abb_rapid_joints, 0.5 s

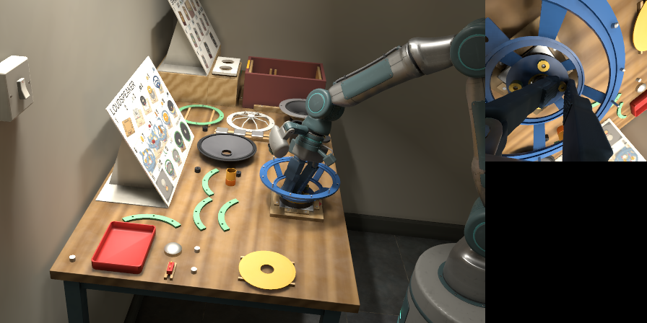R joints 5 15 116 28 44 4, 524 36 54, 17 31 -94, 46 82 35, 13. Torso joints 15. Base. Camera 185 1121 762, 35 -80 -49, -90 -44 8
MoveAbsJ [5.3,15.3,115.7,27.8,44.2,4.4], vmax, fine, tool0;
g_MoveTo 12.6;
Set_torso [15.0];
Set_base [0.0,0.0,0.0];

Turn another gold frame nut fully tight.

MoveAbsJ [3.6,12.9,120.4,26.5,35.0,24.1], vmax, fine, tool0;
g_MoveTo 0.0;
Set_base [-0.1,0.1,0.0];
